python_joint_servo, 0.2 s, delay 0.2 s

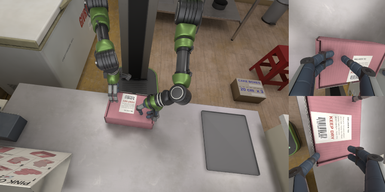R joints -12 5 85 10 -105 17, 514 -112 889, 40 5 -91, 91 -10 40, 70, tips 0 -52 145, 12 35 147, -12 35 147. L joints -6 32 38 56 -78 73, 606 39 873, -1 -24 -97, -11 -96 24, 18, tips 0 19 145, 12 -15 146, -12 -16 146. Torso joints 785. Base. Camera 955 -35 1624, -51 8 -85, 2 100 8
right.servo_j([-0.218, 0.094, 1.484, 0.169, -1.825, 0.300])
right.gripper.move(0.070)
right.move_thumb(0.000, -0.052, 0.145)
right.move_index(0.012, 0.035, 0.147)
right.move_middle(-0.012, 0.035, 0.147)
left.servo_j([-0.113, 0.551, 0.671, 0.973, -1.353, 1.272])
left.gripper.move(0.018)
left.move_thumb(0.000, 0.019, 0.145)
left.move_index(0.012, -0.015, 0.146)
left.move_middle(-0.012, -0.016, 0.146)
torso.move(0.785)
base.move(0.000, 0.000, 0.000)

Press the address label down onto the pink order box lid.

right.servo_j([-0.259, 0.091, 1.505, 0.173, -1.864, 0.364])
right.gripper.move(0.126)
right.move_thumb(0.000, -0.098, 0.132)
right.move_index(0.012, 0.073, 0.147)
right.move_middle(-0.012, 0.074, 0.147)
left.servo_j([-0.112, 0.557, 0.653, 0.976, -1.347, 1.260])
left.gripper.move(0.023)
left.move_index(0.012, -0.022, 0.148)
left.move_middle(-0.012, -0.020, 0.148)
